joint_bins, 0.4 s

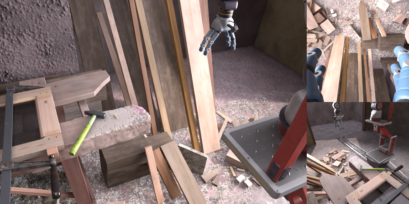R joints 10 42 100 0 38 -100, 778 -104 290, 0 0 -100, 0 100 0, 126, tips 18 -74 147, 18 74 147, -18 74 147, -18 -74 147. Torso joints 532. Base. Camera -69 617 819, 70 -34 -63, -40 -91 5

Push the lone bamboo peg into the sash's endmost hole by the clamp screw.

128 128 128 128 128 127 255 128 128 128 128 128 128 128 128 128 128 128 128 128 127 183 128
